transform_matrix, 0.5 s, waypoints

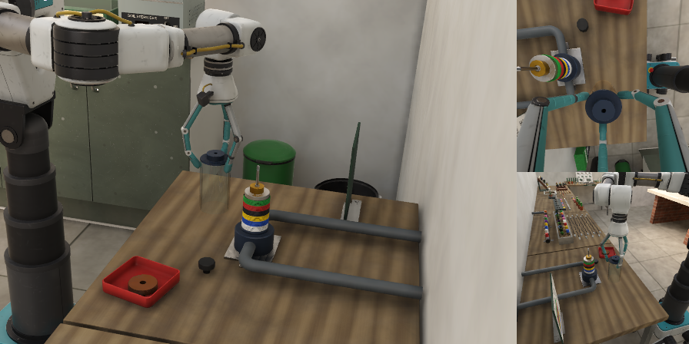R 487 -14 152, 1 0 -100, -85 53 0, 62, tips 0 -37 199, 34 20 199, -32 19 199. Base. Camera 918 -1272 739, -23 88 -41, 96 28 5
matrix: -0.529 -0.849 0.006 0.487 -0.849 0.529 0.003 -0.014 -0.006 -0.003 -1.000 0.152; gripper: 0.062; thumb: 0.000 -0.037 0.199; index: 0.034 0.020 0.199; middle: -0.032 0.019 0.199
base: 0.000 0.000 0.000

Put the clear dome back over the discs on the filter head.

matrix: -0.008 -1.000 -0.002 0.517 -1.000 0.008 0.008 -0.034 -0.008 0.002 -1.000 0.315; gripper: 0.047; thumb: 0.000 -0.021 0.196; index: 0.010 0.008 0.193; middle: -0.009 0.005 0.193
